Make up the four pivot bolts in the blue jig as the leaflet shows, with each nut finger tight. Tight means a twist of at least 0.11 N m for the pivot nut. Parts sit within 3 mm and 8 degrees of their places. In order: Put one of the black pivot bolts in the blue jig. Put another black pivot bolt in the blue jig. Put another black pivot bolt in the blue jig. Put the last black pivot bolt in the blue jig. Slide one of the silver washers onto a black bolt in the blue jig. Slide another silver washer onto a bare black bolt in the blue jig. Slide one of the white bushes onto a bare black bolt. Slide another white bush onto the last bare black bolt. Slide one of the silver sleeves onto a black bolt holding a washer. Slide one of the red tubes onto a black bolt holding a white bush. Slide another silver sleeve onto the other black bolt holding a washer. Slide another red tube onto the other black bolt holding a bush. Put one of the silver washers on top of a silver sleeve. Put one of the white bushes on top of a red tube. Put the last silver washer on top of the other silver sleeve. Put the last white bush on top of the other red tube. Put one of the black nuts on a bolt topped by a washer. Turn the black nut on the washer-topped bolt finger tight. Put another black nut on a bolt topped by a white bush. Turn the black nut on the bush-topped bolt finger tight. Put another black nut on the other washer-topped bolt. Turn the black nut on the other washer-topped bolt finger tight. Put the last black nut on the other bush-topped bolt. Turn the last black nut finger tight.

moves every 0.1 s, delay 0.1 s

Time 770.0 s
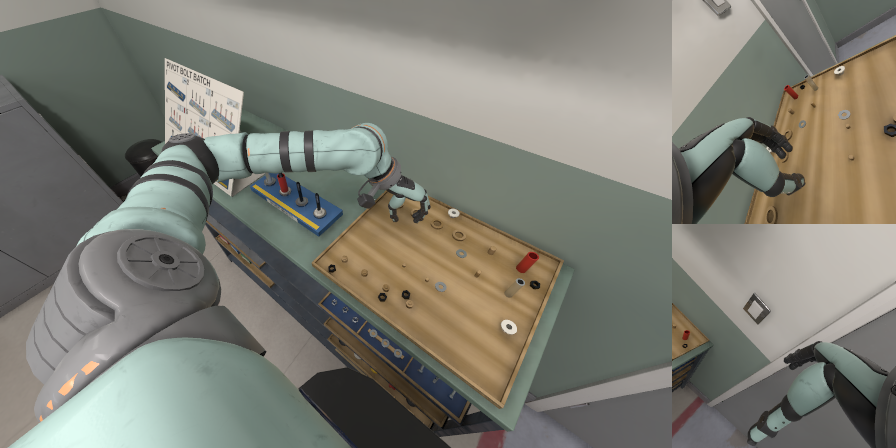C551 R627519247500600500565500576080t513490603i518589604m503590605e611518169 L538616348501600499400501498030t512482604i520440605m506439605e444571347 E540547

L542499472500502499500
L542498472501502500500
L542497472501502500500
L542498472
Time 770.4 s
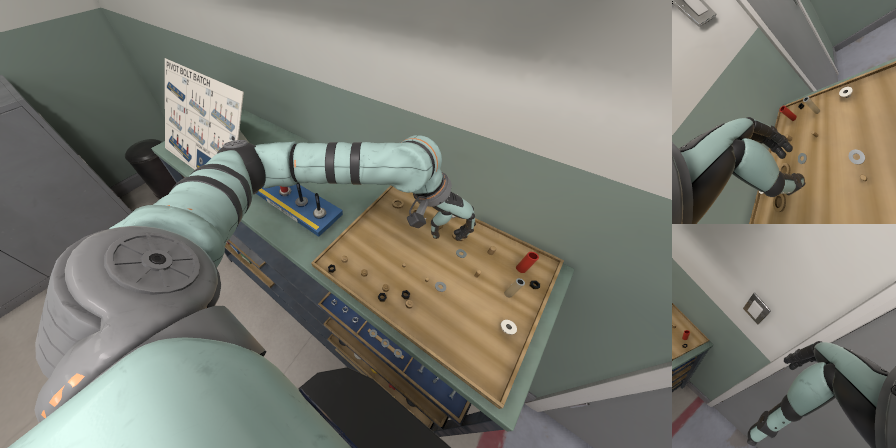C551 R627519247500600500565500576080t513490603i518589604m503590605e611518169 L557616336500600499400500501030t512482604i520440605m506439605e464575347 E540547

L542499472500501499500
L542500473500502499500
L540502474
L533508478500501500500
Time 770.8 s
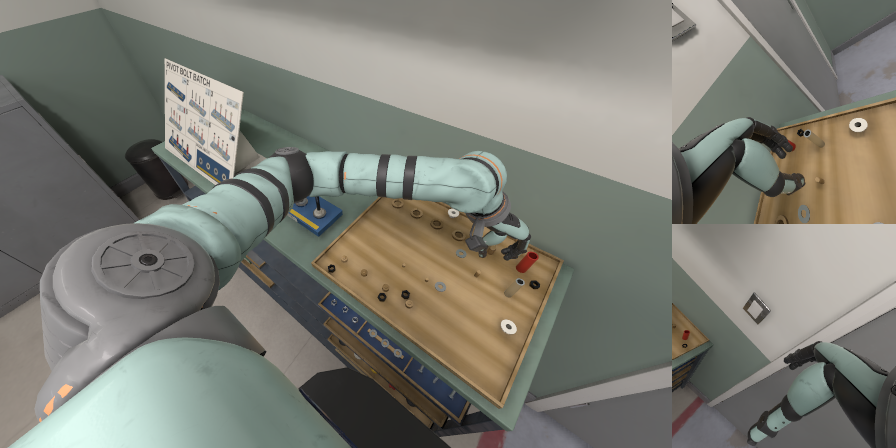C551 R627519247500600500565500576080t513490603i518589604m503590605e610518169 L577616323500600499400500503030t512482604i520440605m506439605e484577342 E540547

L524514484501501500500
L512514491501501499500
L503511497
L499506500
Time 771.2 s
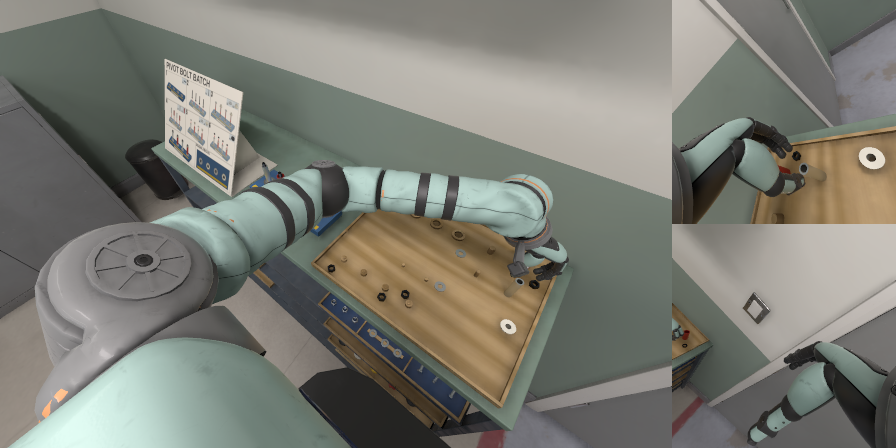C551 R627519247500600500565500576080t513490603i518589604m503590605e610518169 L586622317500600500400500505030t512482604i520440605m506439605e491580337 E540547

hold
hold
hold
hold
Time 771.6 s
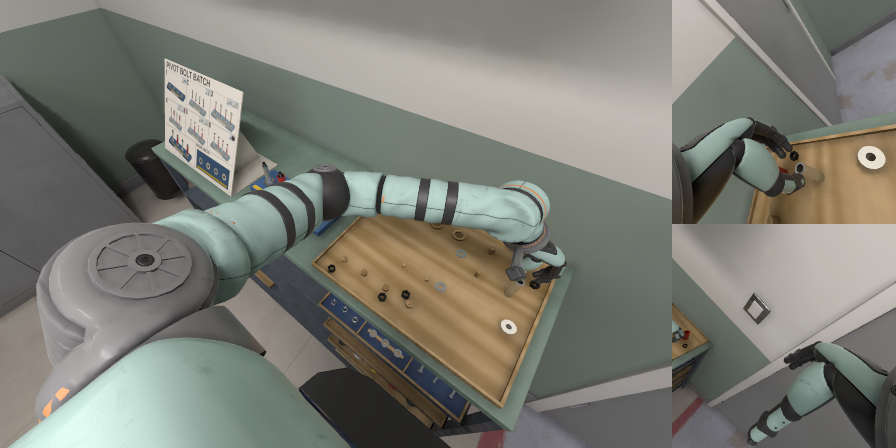C551 R627519247500600500565500576080t513490603i518589604m503590605e610518169 L586623317500600500400500505030t512482604i520440605m506439605e491580337 E540547

hold
L497499501
hold
hold
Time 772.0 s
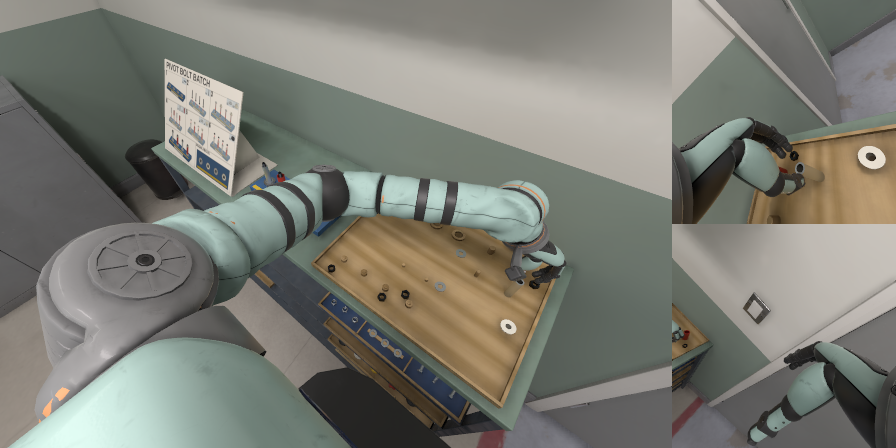C551 R627519247500600500565500576080t513490603i518589604m503590605e610518169 L586624318500600500400500505030t512482604i520440605m506439605e491581337 E540547

hold
hold
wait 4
L498502500
L499507500
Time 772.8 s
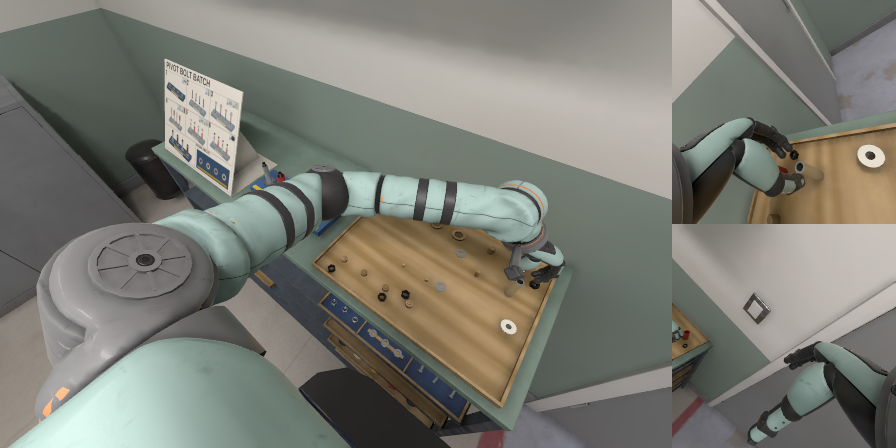C551 R627519247500600500565500576080t513490603i518589604m503590605e610518169 L586624318500600500400500505030t512482604i520440605m506439605e491581337 E540547

L499513500
L499517500
L499519500
L498520500
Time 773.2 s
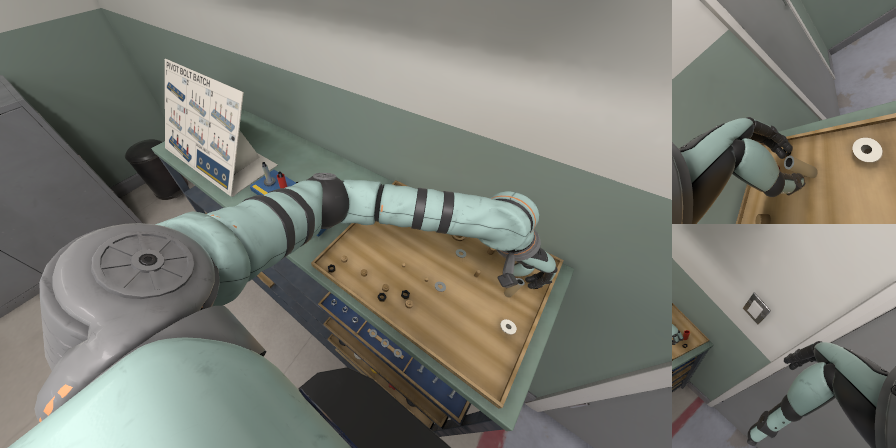C551 R627519247500600500565500576080t513490603i518589604m503590605e610518169 L586632318500600500400500505030t512482604i520440605m506439605e491585335 E540547

L498517500
L498512500
L499507500
L499503499
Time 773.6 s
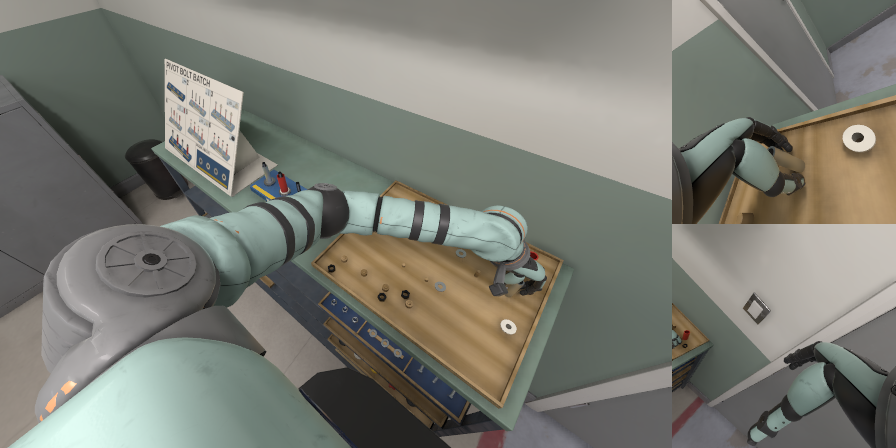C551 R627519247500600500565500576080t513490603i518589604m503590605e610518169 L586638318500600500400500505030t512482604i520440605m506439605e490588333 E540547

hold
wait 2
Lt500495500i500504500m500505500
L499499500
Lm500505500
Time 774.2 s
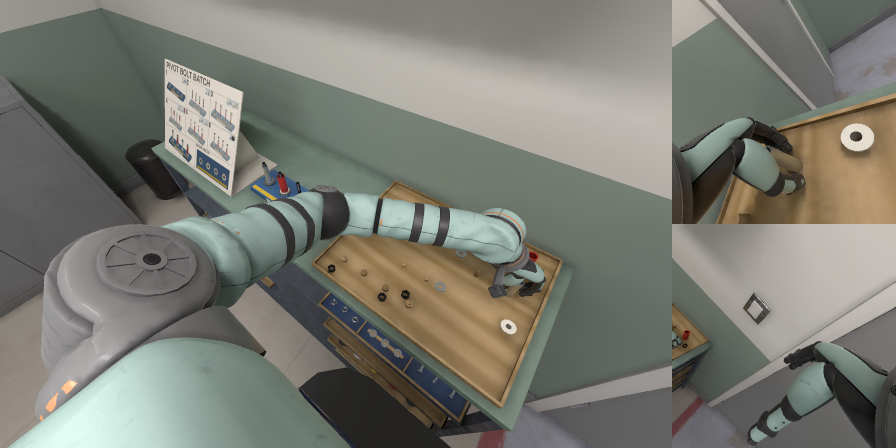C551 R627519247500600500565500576080t513490603i518589604m503590605e610518169 L586639318500600500400500505026t513480604i520441605m506441605e490588333 E540547

Lt500496500i500504500m500505500
Lt500496500m500505500
Lt500496500i500504500m500505500
Lt500496500i500504500m500506500
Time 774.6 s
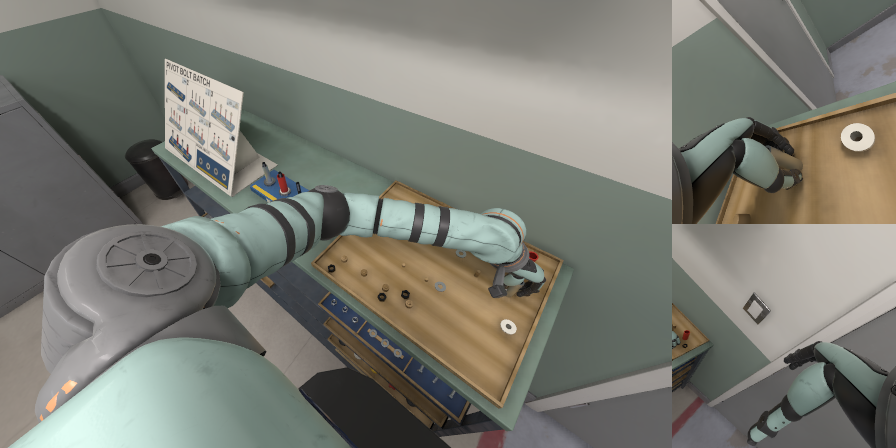C551 R627519247500600500565500576080t513490603i518589604m503590605e610518169 L586639318500600500400500505016t513475604i520446605m506447605e490588333 E540547

Lt500496500i500504500m500506500
Lt500498500i500504500m500506500
Lt500501500i500504500m499500499
Lt500497499i499500500m499503499
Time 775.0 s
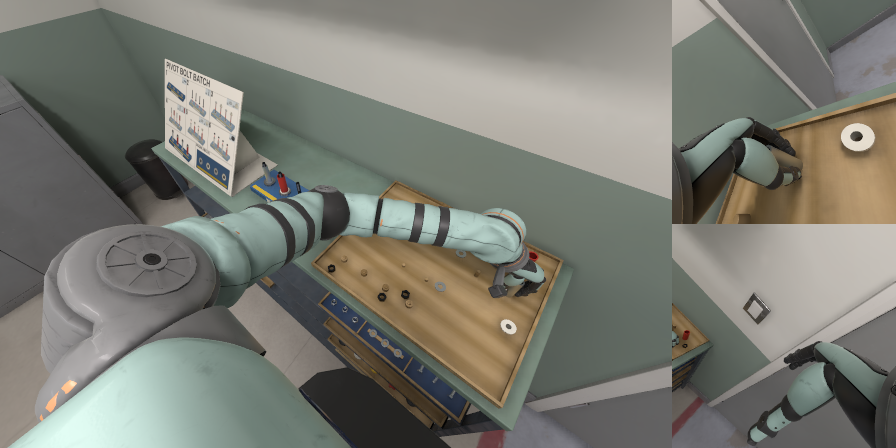C551 R627519247500600500565500576080t513490603i518589604m503590605e610518169 L586639318500600500400500505011t513474605i520450605m506452606e490588333 E540547

Lt501492498i499501499m499504498
Li500500499m500504499
Lt500494499m500503499
hold
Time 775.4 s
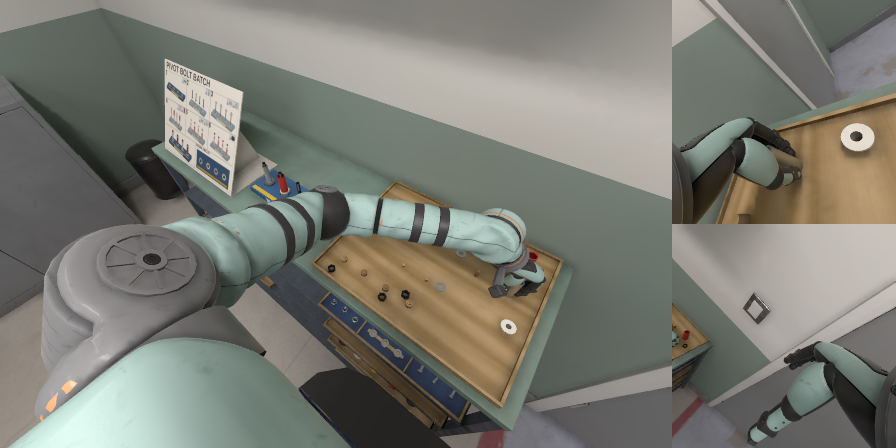C551 R627519247500600500565500576080t513490603i518589604m503590605e610518169 L586639318500600500400500505010t513473605i520449605m505452606e490588333 E540547

hold
hold
hold
Lt499495499
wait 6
L498495500
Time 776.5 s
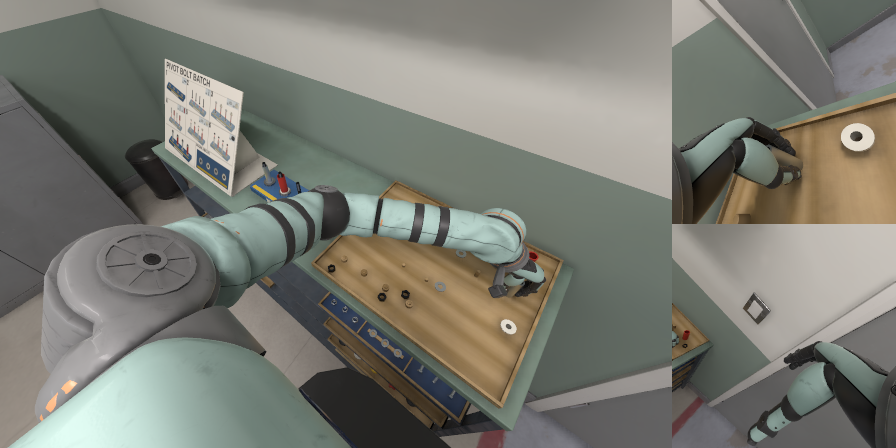C551 R627519247500600500565500576080t513490603i518589604m503590605e610518169 L586639318500600500400500505010t513473605i520449605m505452606e490588333 E540547

L498490500
L497481501
L493473503
L480472511
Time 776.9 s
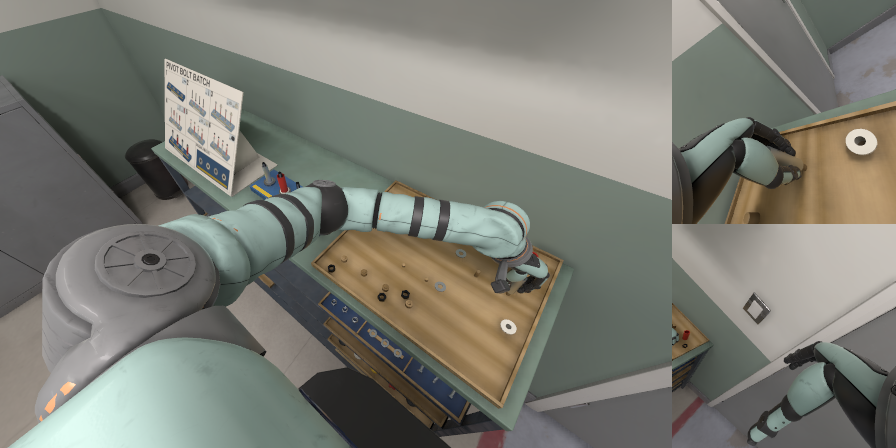C551 R627519247500600500565500576080t513490603i518589604m503590605e610518169 L584632318500600500400500505010t513473605i520449605m505452606e489585336 E540547

L467475519
L460478523
L458481524
L458483525
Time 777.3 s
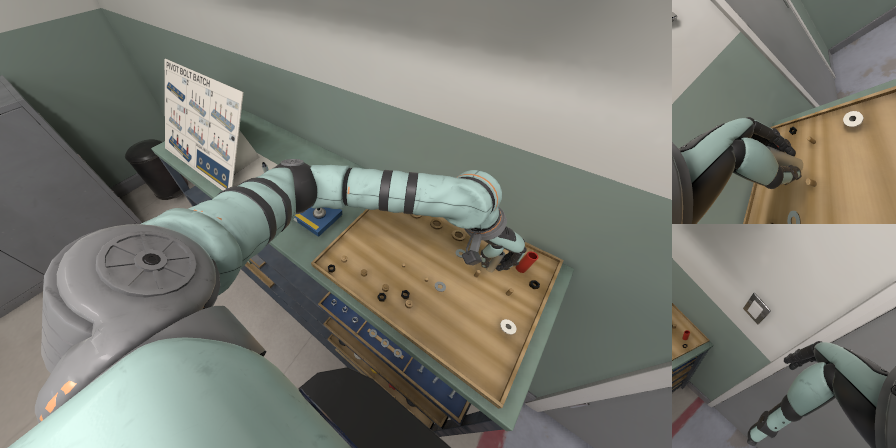C551 R627519247500600500565500576080t513490603i518589604m503590605e611518169 L569622328501600501400501505010t513473605i520449605m505452606e473580344 E540547

L458485525
L458485524
L458487525
L458487525
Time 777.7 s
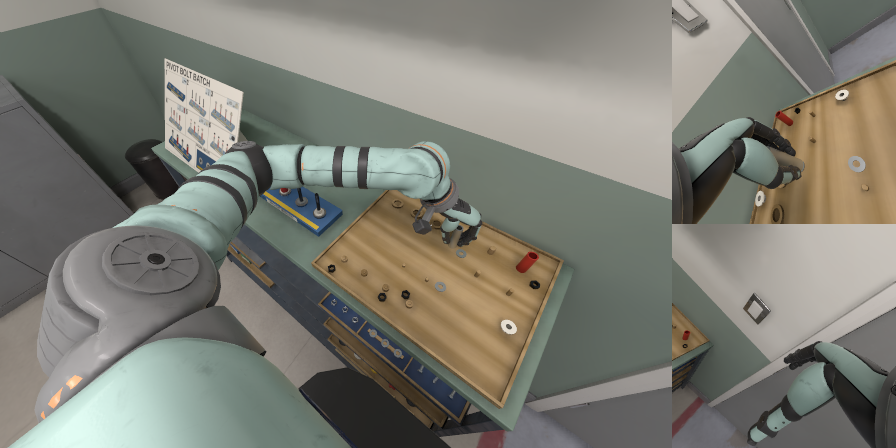C551 R627519247500600500565500576080t513490603i518589604m503590605e611518169 L551616339501600501400501505010t513473605i520449605m505452606e454573348 E540547

L457488525
L457489526
L457489526
L457490525
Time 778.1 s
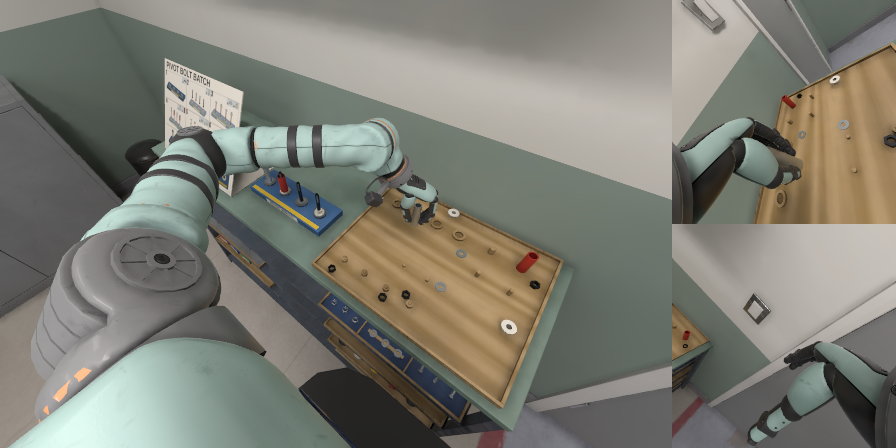C551 R627519247500600500565500576080t513490603i518589604m503590605e611518169 L532611351501600500400501505010t513473605i520449605m505452606e436565347 E540547

L457490525
L457491525
L457492526
L457492526
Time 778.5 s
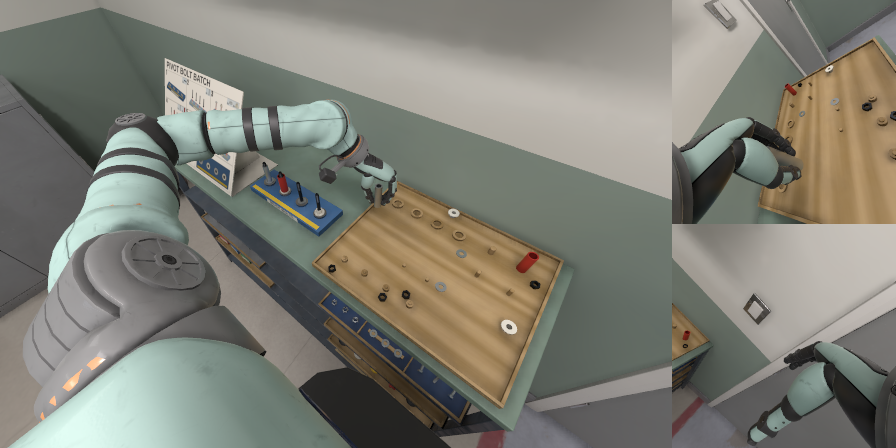C551 R627519247500600500565500576080t513490603i518589604m503590605e611518169 L514608362501600500400501505010t513473605i520449605m505452606e422556342 E540547

L457493525
L458494525
L458495525
L457497525
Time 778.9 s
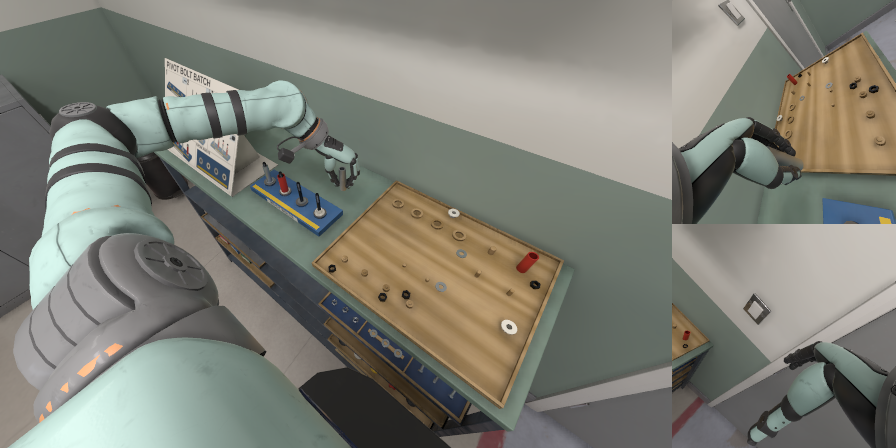C551 R627519247500600500565500576080t513490603i518589604m503590605e611518169 L495605374501600500400501505010t513473605i520449605m505452606e413549337 E540547

L457499525
L458501524
L459504523500500501500
L467510519
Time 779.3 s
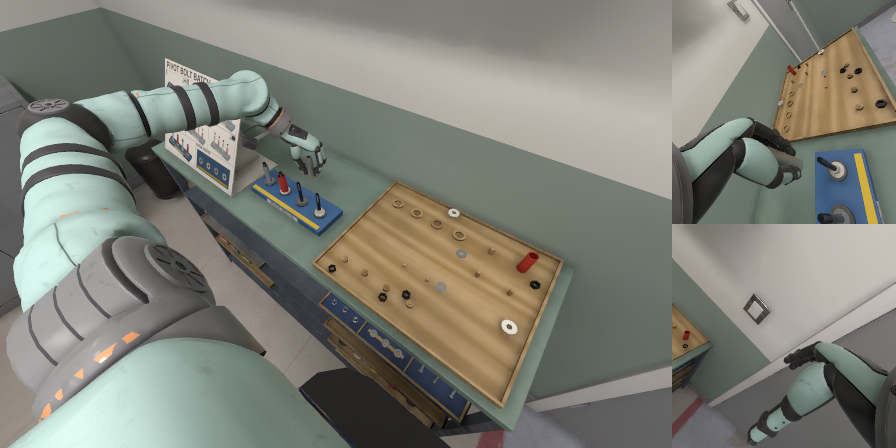C551 R627519247500600500565500576080t513490603i518589604m503590605e611518169 L476607386501600500400501505010t513473605i520449605m505452606e409547334 E540547

L476514513
L487513507
L496510501
L499504499
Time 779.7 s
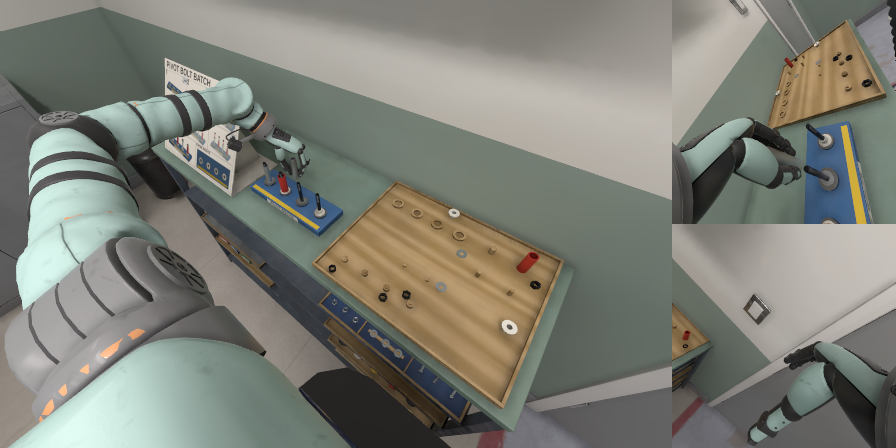C551 R627519247500600500565500576080t513490603i518589604m503590605e611518169 L470613390500600500400500505010t513473605i520449605m505452606e409552334 E540547

hold
L500498498
hold
hold
hold
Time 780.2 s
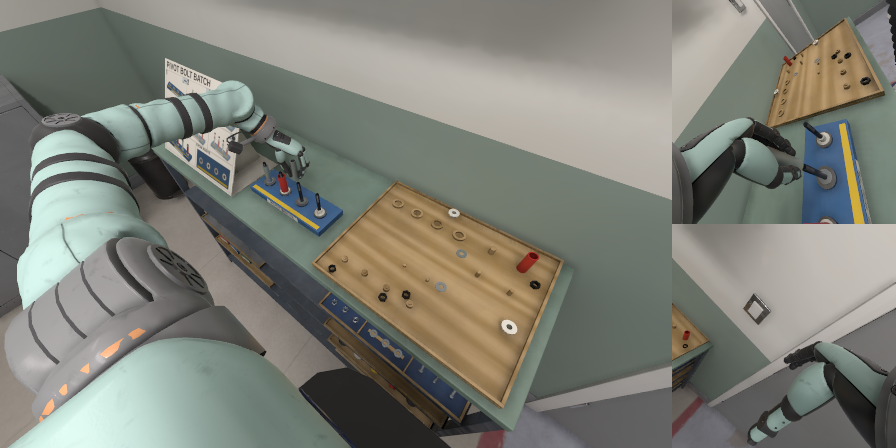C551 R627519247500600500565500576080t513490603i518589604m503590605e611518169 L470613390500600500400500505010t513473605i520449605m505452606e409552334 E540547

hold
L501498498
hold
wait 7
L500502499502500500500
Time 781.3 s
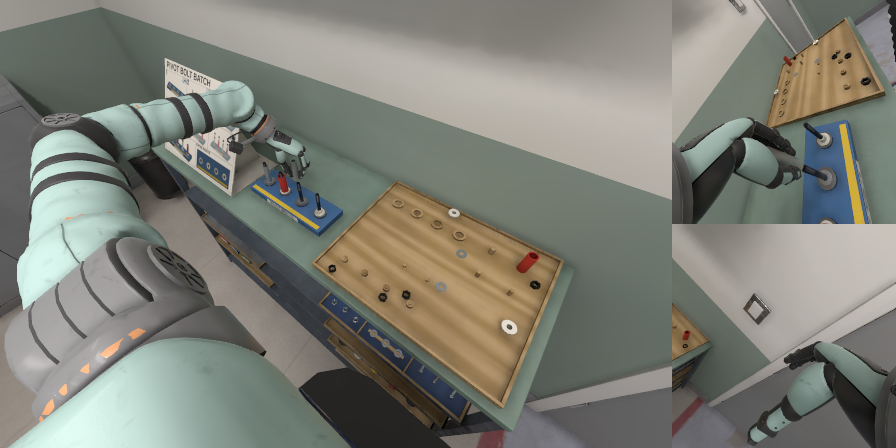C551 R627519247500600500565500576080t513490603i518589604m503590605e611518169 L470613390500600500400500505010t513473605i520449605m505452606e409552334 E540547

L500506498503500500500
L499505498502500500500
L499503499
L500502499
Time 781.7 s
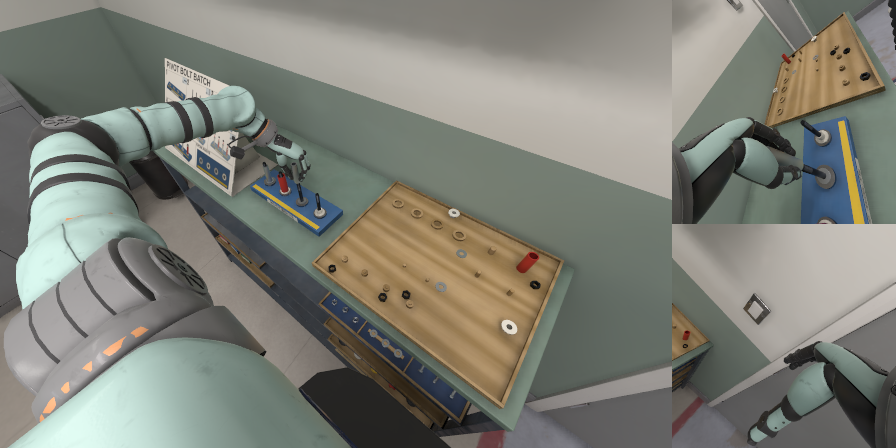C551 R627519247500600500565500576080t513490603i518589604m503590605e611518169 L470616390500600503400500505010t513473605i520449605m505452606e409553334 E540547

L500502499
L500502499
L500502499
L500501499
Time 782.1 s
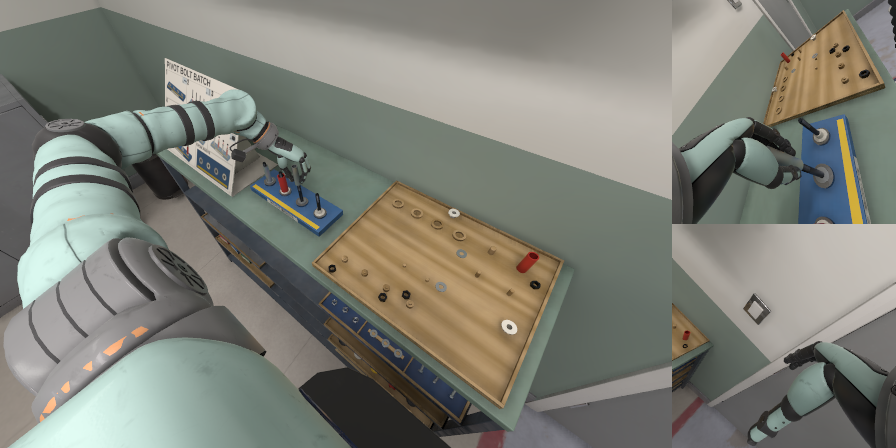C551 R627519247500600500565500576080t513490603i518589604m503590605e611518169 L470617390500600502400500505010t513473605i520449605m505452606e409554334 E540547

hold
hold
hold
L499503499
L499510499
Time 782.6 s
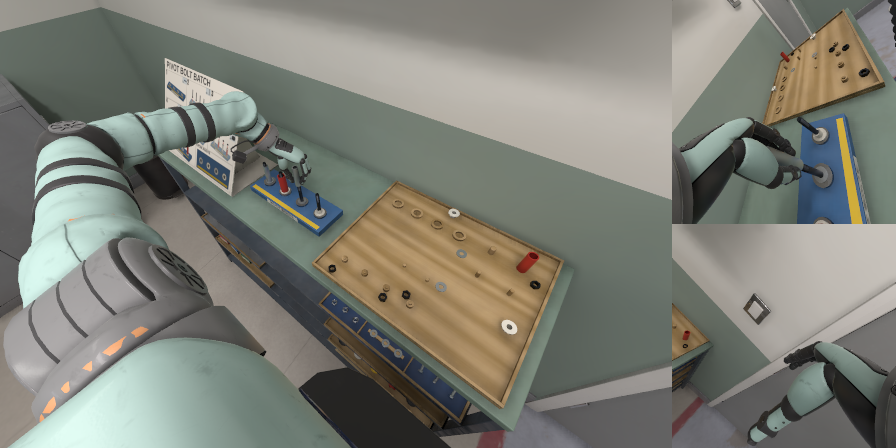C551 R627519247500600500565500576080t513490603i518589604m503590605e611518169 L470618390500600503400500505010t513473605i520449605m505452606e409555334 E540547

L500516499
L500520499
L499521499501500500500
L500520498
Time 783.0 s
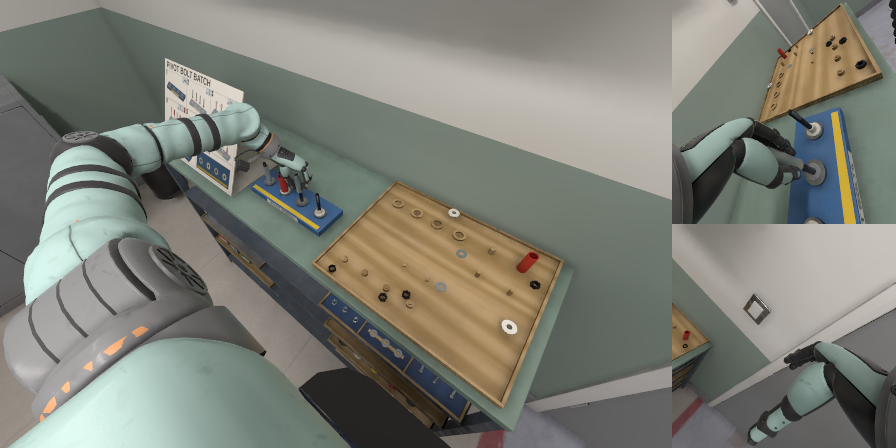C551 R627519247500600500565500576080t513490603i518589604m503590605e611518169 L470627390500600502400500505010t513473605i520449605m505452606e410561334 E540547

L500514498
L500507499
L500502499
hold
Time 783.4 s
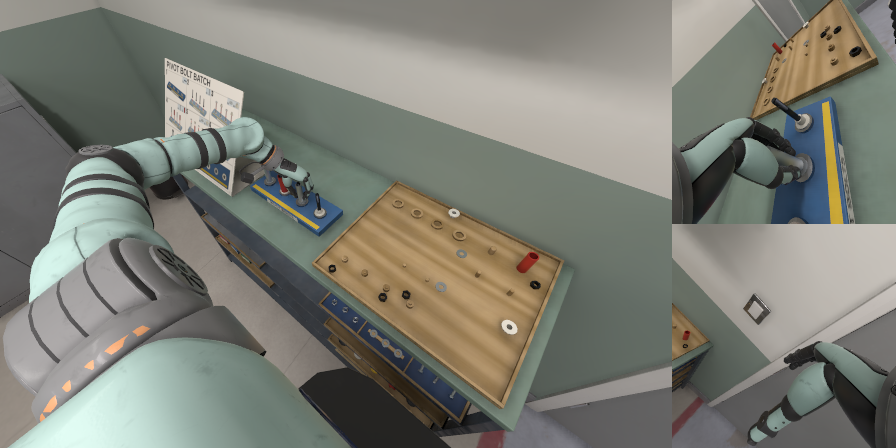C551 R627519247500600500565500576080t513490603i518589604m503590605e611518169 L470633390500600503400500505010t513473605i520449605m505452606e411564334 E540547

hold
Lt500496499m500502499
Lt500499500i500501500m500501500
Lt500501500i500499500m500499500
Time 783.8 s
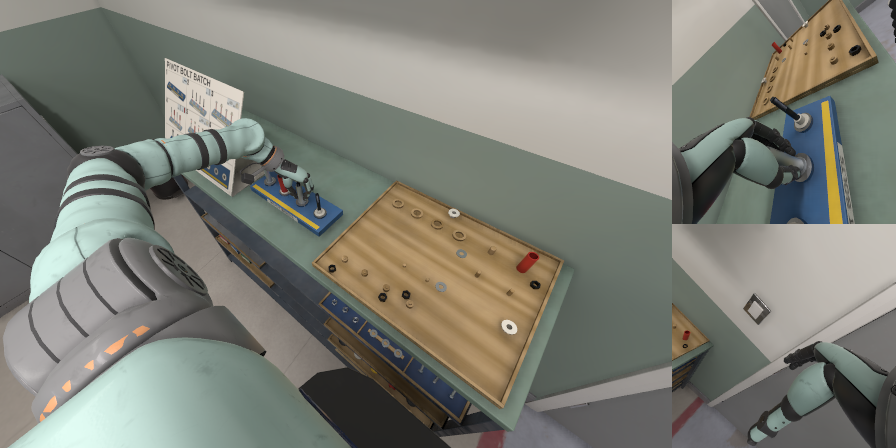C551 R627519247500600500565500576080t513490603i518589604m503590605e611518169 L470633390500600503400500505010t513473605i520449605m505451606e411564334 E540547

Lt500501500i500498500m500499500
Lt500502500i500497500m500498500
Lt500503500i500497500m500497500
L499499499t500505499i500494500m500493499
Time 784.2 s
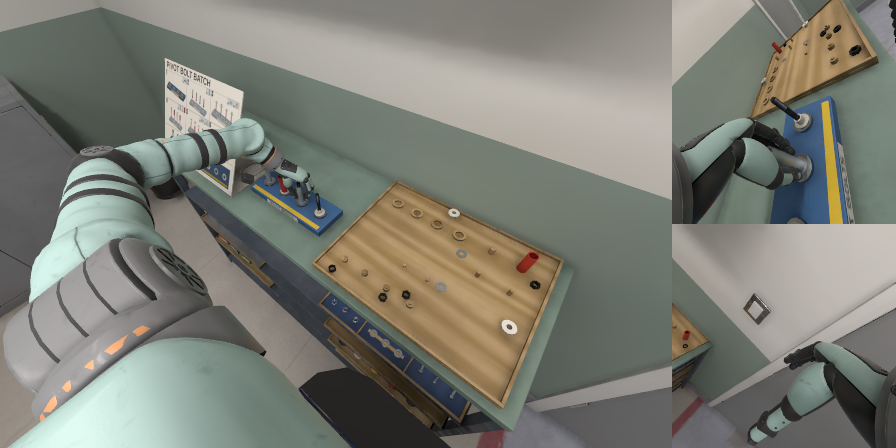C551 R627519247500600500565500576080t513490603i518589604m503590605e611518169 L470633390500600503400500505015t512475605i520447605m505449606e411564334 E540547

Lt500506499i500493500m500491499
Li500495500
L500498499t500502500i500498501
Lm500499500
